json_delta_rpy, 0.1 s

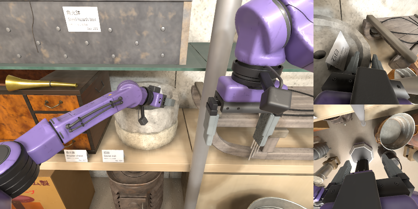R 392 -148 331, 0 0 -100, 0 -100 0, 94. L 734 -31 222, 62 -63 -47, -66 -74 13, 40. Camera 135 6 553, 87 1 -50, 2 -100 0

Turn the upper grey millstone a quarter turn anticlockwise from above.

{"right": {"position": {"x": 0.0, "y": -0.5, "z": -0.1}}, "left": {"position": {"x": 4.8, "y": -2.9, "z": 0.2}, "rotation": {"roll": -0.1, "pitch": 0.4, "yaw": 2.5}, "grip": 0.32}}
